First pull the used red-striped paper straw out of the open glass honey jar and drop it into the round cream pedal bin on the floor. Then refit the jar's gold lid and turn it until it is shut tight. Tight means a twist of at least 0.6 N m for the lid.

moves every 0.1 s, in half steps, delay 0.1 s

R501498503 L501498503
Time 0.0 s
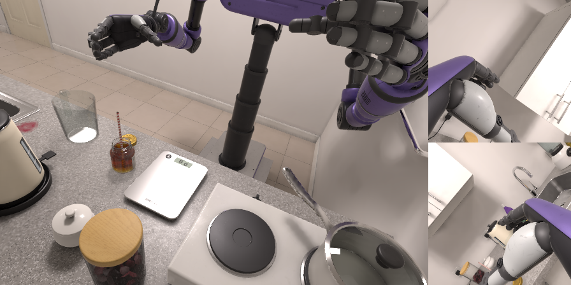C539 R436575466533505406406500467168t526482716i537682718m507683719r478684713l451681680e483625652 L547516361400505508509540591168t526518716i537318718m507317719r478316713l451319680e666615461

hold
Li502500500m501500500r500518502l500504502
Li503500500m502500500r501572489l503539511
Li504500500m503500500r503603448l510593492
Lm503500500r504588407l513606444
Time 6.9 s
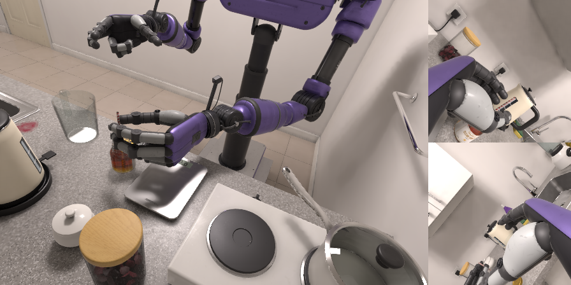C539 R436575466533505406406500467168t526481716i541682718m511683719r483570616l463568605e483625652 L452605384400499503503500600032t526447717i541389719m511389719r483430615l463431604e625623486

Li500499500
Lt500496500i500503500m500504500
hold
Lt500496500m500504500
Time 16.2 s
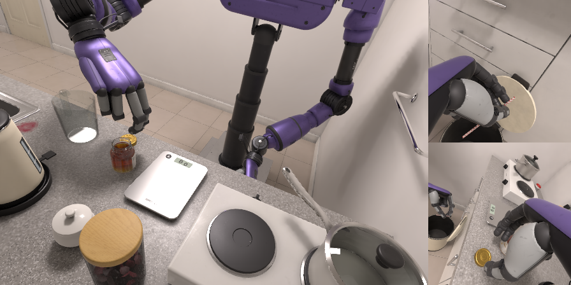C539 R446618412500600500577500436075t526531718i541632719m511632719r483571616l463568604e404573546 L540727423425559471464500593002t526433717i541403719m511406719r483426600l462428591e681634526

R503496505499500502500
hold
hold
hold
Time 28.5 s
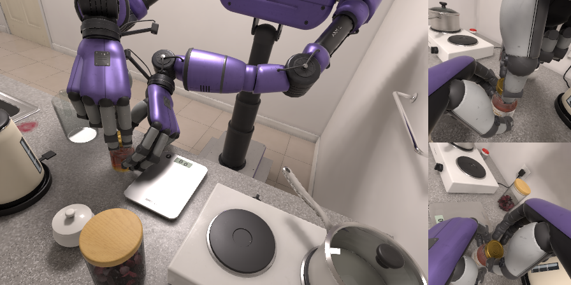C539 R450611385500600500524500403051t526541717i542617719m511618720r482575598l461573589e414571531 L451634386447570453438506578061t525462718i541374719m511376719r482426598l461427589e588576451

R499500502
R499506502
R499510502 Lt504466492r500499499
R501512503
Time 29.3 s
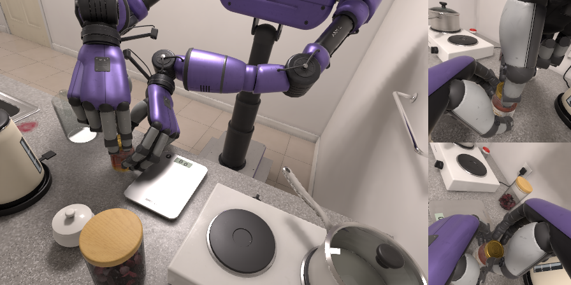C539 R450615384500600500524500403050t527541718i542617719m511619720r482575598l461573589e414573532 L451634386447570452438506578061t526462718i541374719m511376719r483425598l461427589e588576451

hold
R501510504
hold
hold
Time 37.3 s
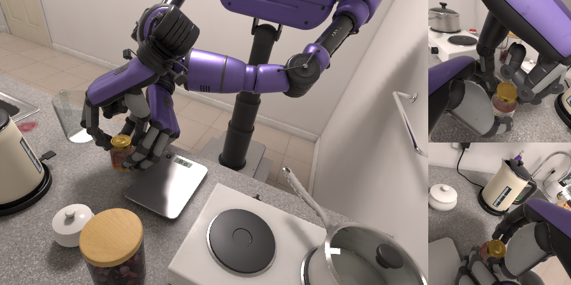C539 R450617384501600499401501488049t527543717i542617719m511619719r483575598l462574589e453575505 L452634386447570452438506578061t525462717i541375719m511376719r483425598l461427589e588576450

hold
hold
Rt501528493i498487497m500487496
Rt500512498i499495499m500494499 Lt506465492
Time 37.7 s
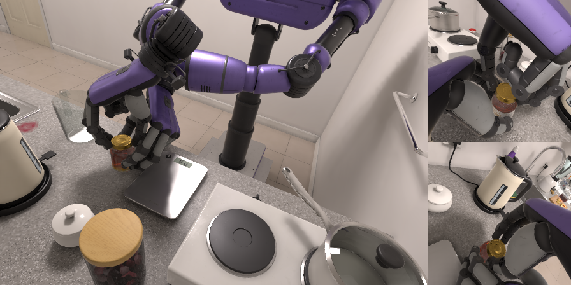C539 R450617385500600500401500489049t527543717i542617719m511619719r483575598l462574589e454575504 L452634386446570453438505578061t525463717i541375719m511376719r483425598l461427589e588576450

Rt500499500i500501500m500501500l500500501
Rt500498500i500502500m500502500l500500501
Rt500497500i500503500m500503500l501500500
Rt500496500i500503500m500503500l501500500
Rt500492500i499508500m500506500r500497504l501497504
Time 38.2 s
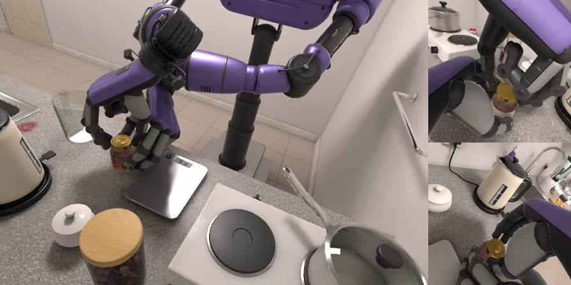C539 R450617385500600500401500489054t527541717i542621719m511622720r483575598l461574590e453575504 L452634386447570453438505578061t526463718i541375719m511376719r483425598l461427589e588576450

Rt499492500i499509500r500496511l500498505
Rt499492500i499505500r499499509l501496509
Rt498492500i500501500r500499505l501499506
R504496501500498500500r500500504l500500505
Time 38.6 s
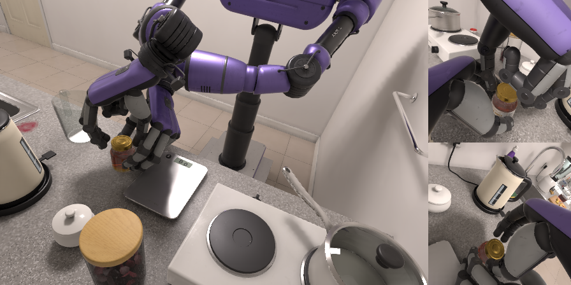C539 R449617385500600500401500490064t527537717i541629719m511628720r482572608l462570597e454575504 L452634386447570452437505578061t526463718i541375719m511376719r483425598l461427589e588577450

R504496501500480500500t498492501l501500503
R506496502497458501500r500500504l501500503
R503496503498440499500r500500504
R501498503499428497500r500500504l501499502e426512551
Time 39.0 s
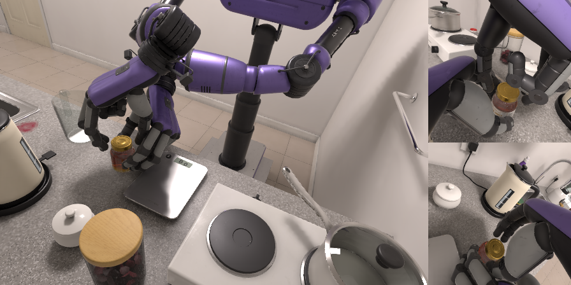C539 R450617385499600501405499468071t525531718i542628719m511628720r483571612l462570601e449577507 L452634386447570452437505578061t526462718i541375719m511376719r483425598l461427589e588577450

R501498503499420497500t500499500r500499503
R501496504497414497500t500501500l501499502
R501496504496414494500t501505500
R501494504496416492500e430488553
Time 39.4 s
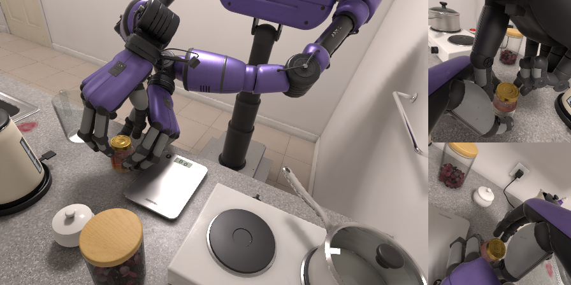C539 R450618385497600502443500418071t525530718i542628719m511628720r483570615l463569604e431579521 L451634386447570452437506578061t526463718i541375719m511376719r483425598l461427589e588576451

R499494502496420492500t501504500
R499492502494426492500
R501494504494436492500
R499492504494446492500
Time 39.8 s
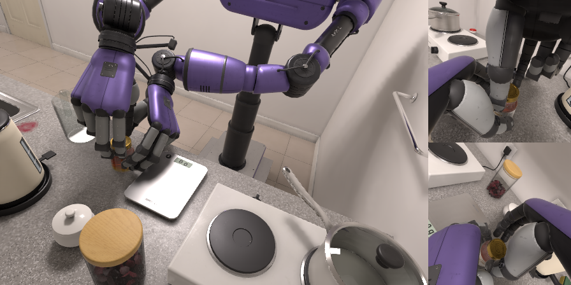C539 R450618385497600503509503400067t526535718i542628719m511628720r483570615l463569604e415573531 L451634386447570453438506578061t526463718i541375719m511376719r483425598l461427589e588576450

R499492502494464494500
hold
hold
hold
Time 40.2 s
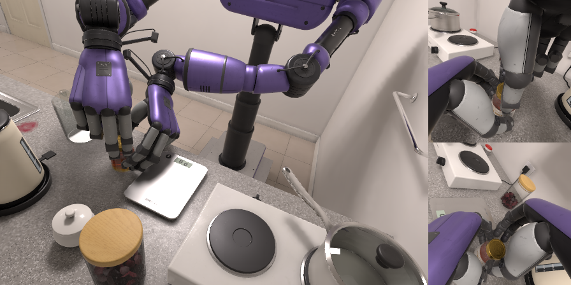C539 R450617384499600501525501403067t526535718i541628719m511628720r483570615l463569604e413572531 L451634386447570452437506578061t526462718i541375719m511376719r483425598l461427589e588576450

Rt500502500i500499500m500499500
Rt500506500i500495500m500494500
hold
Rt500506500i500495500m500494500
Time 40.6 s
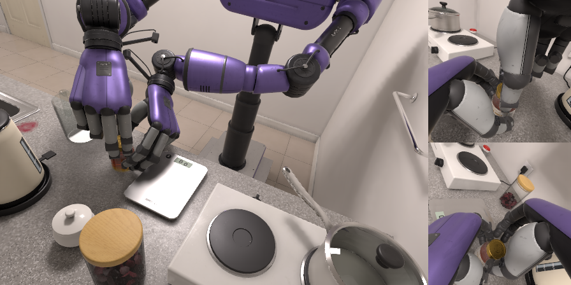C539 R450617384500600500524500403060t526538718i541625719m511624720r483570615l463569604e413573532 L451634386447570452437505578061t526462718i541375719m511376719r483425598l461427589e588576450

Rt500506500i500495500m500494500
Rt500500499i500495500
Rt500500499i500495500m500500499
Ri500495500
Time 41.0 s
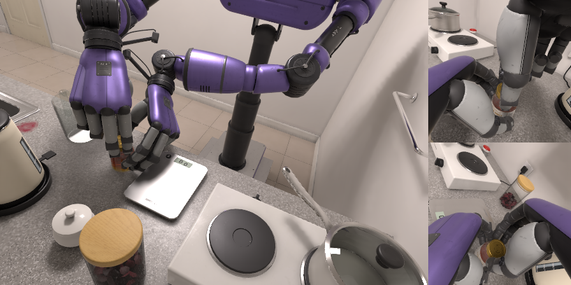C539 R450617384500600500524500403054t526540718i541619719m511620720r483570615l463569604e413573532 L451634386447570453438506578061t526463718i541375719m511376719r483425598l461427589e588576450

Rt500503500i501500500m500498499
Rt501515497i499495498m500491498r500501497l500500498
Rt502528494i498489497m499485496r500500495l501500496
Rt503535491i498484496m499483495r500500495l501501495
Rm499483494r500500495l501501496
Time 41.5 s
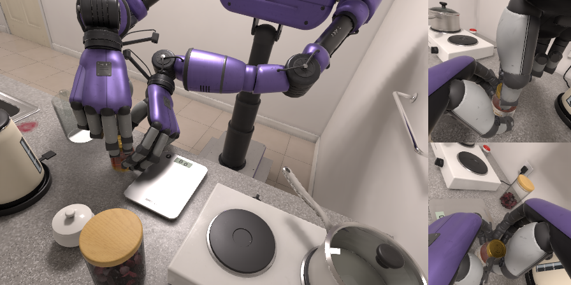C539 R450617384500600500524500403050t527542717i541617719m511619719r483570612l463569601e413573532 L451634386447570452438506578061t526463718i541375719m511376719r483425598l461427589e588576451

R501496503500512500500m500483494r500500495l501501496
R501496503500534500500r500501495l501501496
R501496503500552500500r499501495l501501496 Lt503465492m500515496
R501496503499562502500i497485496r499501495l500501496
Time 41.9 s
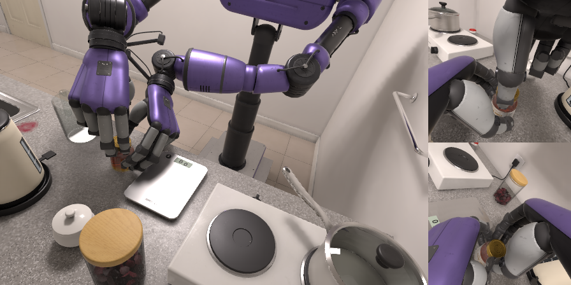C539 R450617384501600500506500400049t527543717i542617719m511619719r483571606l463570596e414574533 L451634386447570453438506578061t526463718i541375719m511376719r483425598l461427589e588576450

R504498501501570503500m499482494r499501495l500501496
R504498501503576503500
R504498501505578504500r500502497l500501497e573496425
R504498501507580504500
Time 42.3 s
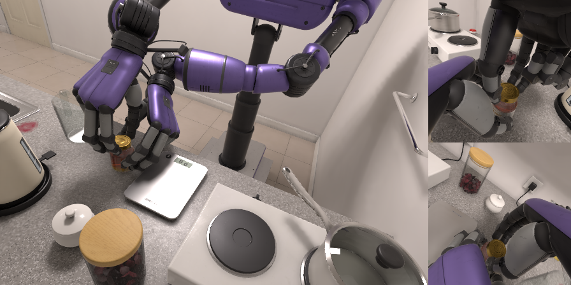C539 R450618384503600498451499413049t527543717i542617719m511619719r483572601l462572591e422580529 L451634386447570452438506578061t525462718i541375719m511376719r483425598l461427589e588576451

R504496501506576506500r500502498l500501498
R503498503506570506500r499502498l500501499
R503498503507564504500 Lt508466492m499517495
R503498503507556504500t511534492i498487497r499502499
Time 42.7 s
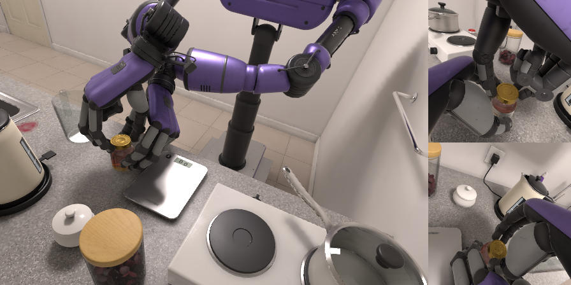C539 R450617384502600497411500454049t519543717i542615719m512620719r483574598l461573589e438580516 L451633386446570453439506579061t521462717i542375719m512375720r483425598l461427589e588576450

R503498503507538504500e557462441
R503498505t514534492i498489497m498479493 Lt512466492m498518494
R500498506504506501500
Rt514534491
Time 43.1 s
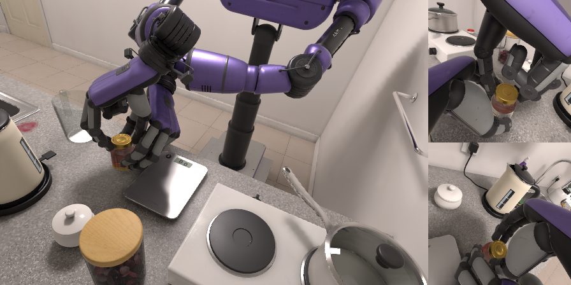C539 R450617384500600499404499474048t520543717i542613718m512621720r482575598l461573589e448577508 L451633387446570454440506579061t521462717i542376719m511375720r483425598l461427589e589576450

Rt514532492i498491497m498479493 Lt512467493i498514497
Rt507516497i499496499m499490497 Lt506484498i499507499m500508498
Rt499500500i500500501m501500500l500500501 Lt499500500i500499500m501500500
Rt499498500i500501500m500502500l500500501 Lt500502500i500498500m500498500
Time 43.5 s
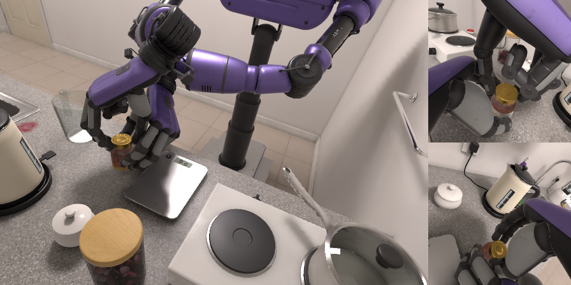C539 R450617384500600499404499473049t520542717i542613718m511622720r482575598l461573589e448577508 L451633387446570454440506580061t521462717i542375720m512375720r483425598l461427589e589576449

Rt500497500i500503500m500503500l501500500 Lt500502500i500497500m500497500
R501500504t500497500i500504500m500503500l501500500 Lt500502500i500496500m499496500
Rt502493500i500512500m500507500r500497504l501498503 Lt502507500i500492500m500491500r500501503l501502503
Rt504489500i499519500m500511499r501495506l501498505 Lt504514500i499488500m500488499r500501507l501504506
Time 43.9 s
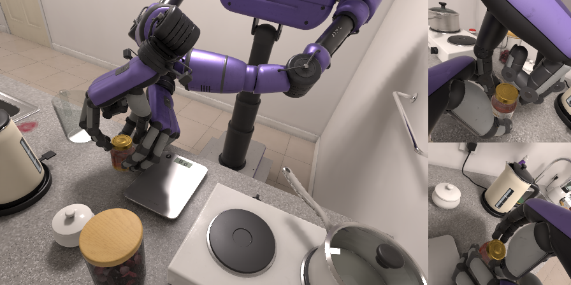C539 R450617385500600500403500475057t520538717i542618719m512625720r482575598l461573589e448577508 L451633386447570453438506578069t521466717i542372720m511371720r483425598l461427589e588576450

Rt505492500i499518500m499508499r500497511l502497509 Lt505511500m500490499r500506508l501504510
Rt505495500i500508500r500499507l501499504 Lt503505500r500503510l500501507
Rt504497500i500500501r500500505l502497506 Lt502499500i500498500r500500507l500500504
Rt504498500i500497500r500500504l501498505 Lr500499506l501500503
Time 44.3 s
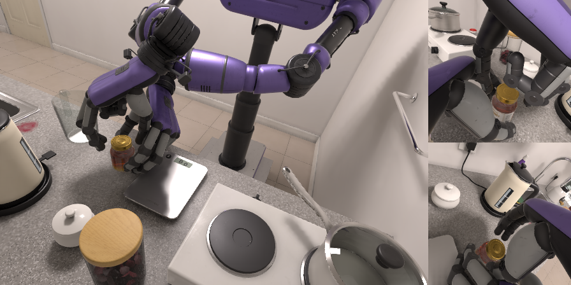C539 R450618385500600500403500476078t525531717i542636719m511634719r482571608l462570597e448577508 L452633386447570453438505578092t525478717i541361720m511359719r483430609l462431599e588576450

Rt503497500 Li500499500r500500504l501500503
R504484501r500500504l501500503 Lr500500503l501500503
R502466501t502497501r500500504l501500503 Lr500501503l501500503
R501446503498500499500 L506490508
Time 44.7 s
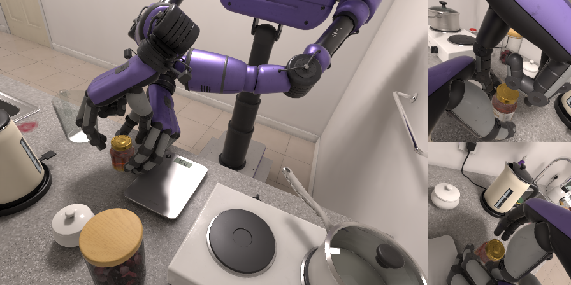C539 R450616385500600499403500475077t527530717i541633719m511634719r483571613l463568603e448576508 L452633386446570453438505578091t526476717i541360720m511359719r483429614l462431602e589576450

R500434506496500499500 L515476518l501501502
R492430518494500500500t499500500 L526464523e508494488
R479430533494502500500t498502499e459470503 L529460527e511486480
R470438541492502497500e417444517 L527462526e508472471
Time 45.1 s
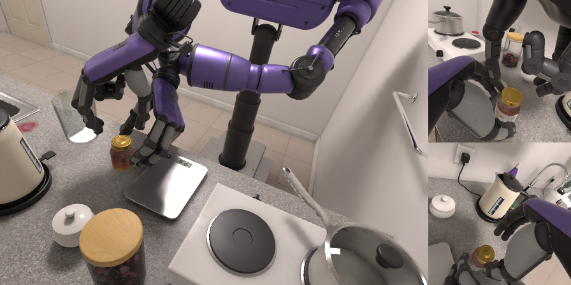C539 R448602387500600495403499476080t528528718i541634719m511634719r483571616l463568605e445573507 L456628390447570452438505578091t526476717i541360720m511359719r483430616l463432604e591576448

R466450546493500496500t499501500e403434525 L526466523m500501500e507470473
R463456547494500494500e417444529 L529466522e508482482
R462452551494500492500e425452534 L542464525e521494482
R460444558494500492500e428458539 L558460528e533502477
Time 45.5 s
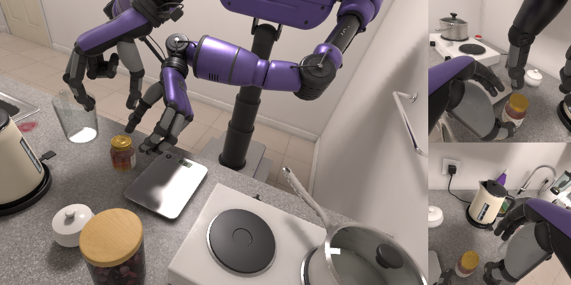C539 R441591396500599485403497477078t526529718i541634719m511634719r483571616l463568605e424564515 L462620395446569452438506578090t526476717i541360720m511360719r483430616l463432605e596572441

R457442560494500492500e434460541 L566460528e542516482
R461448554494500494500e445466539 L565462526
R469460542497500495500e466478527 L553470520
R480474529501500496500e485488512 L538482513
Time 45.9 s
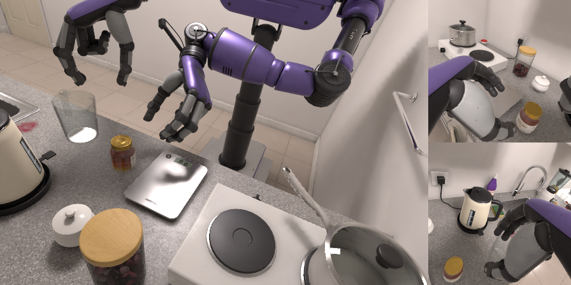C539 R433580407503597476403498477078t526529718i541634719m511634719r483571616l463568605e407557528 L476611401446570453438505578090t526476717i541360720m511360719r483430616l463432605e607575436

R489486513 L519492506
R496494505503502499500
hold
L501498504
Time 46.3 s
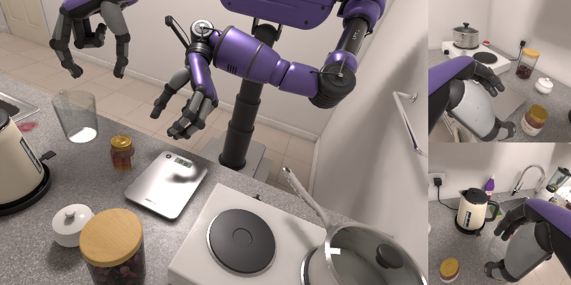C539 R431577410505597476403500477078t526529718i541634719m511634719r483571616l463568605e404556531 L480610402447570453438505578090t526476717i541360720m511360719r483430616l463432605e610575434

hold
hold
hold
hold
